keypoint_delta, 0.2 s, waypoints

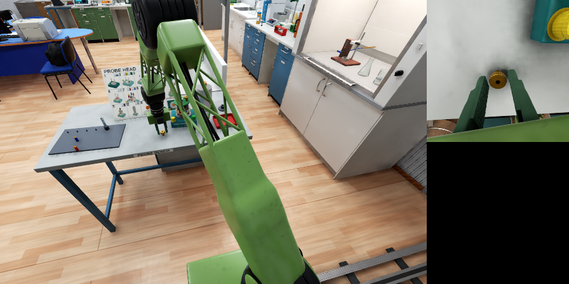R -283 660 772, 0 100 0, 93 0 38, 33. Base. Camera 679, 0 69 73, 100 0 0

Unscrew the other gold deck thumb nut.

R500495500494500497506500503 B500500500
